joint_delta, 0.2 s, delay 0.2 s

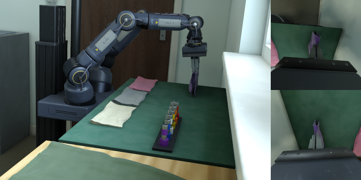R joints -36 51 -35 48 5 83 -79, 613 -69 897, 13 0 -99, -99 0 -13, 2. L joints -19 46 3 50 -24 84 -67, 611 90 895, 13 1 -99, 99 0 13, 2. Torso joints 312. Base. Camera 677 -1730 1206, -20 95 -25, 97 22 6

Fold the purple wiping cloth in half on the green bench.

R481471495521488494503498 L488477501510498503508498 B500500500
